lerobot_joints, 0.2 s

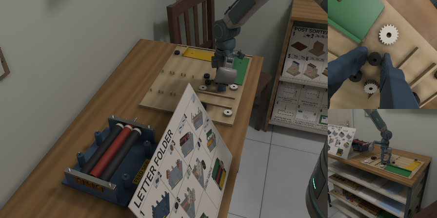R joints 35 56 88 3 40 -59, 530 -335 20, -3 6 -100, -39 92 7, 30. Torso joints 245. Base. Camera 345 720 816, 29 -70 -65, -93 -36 -3
{"j1.pos": 34.5, "j2.pos": 55.7, "j3.pos": 87.6, "j4.pos": 2.7, "j5.pos": 39.9, "j6.pos": -59.4, "grip.pos": 34, "t1.pos": 245.1, "forward.pos": 0.0, "left.pos": 0.0, "turn_left.pos": 0.0}

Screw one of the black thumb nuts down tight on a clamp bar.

{"j1.pos": 34.5, "j2.pos": 55.9, "j3.pos": 87.4, "j4.pos": 2.7, "j5.pos": 40.0, "j6.pos": -59.3, "grip.pos": 13, "t1.pos": 245.1, "forward.pos": -0.1, "left.pos": 0.1, "turn_left.pos": 0.0}
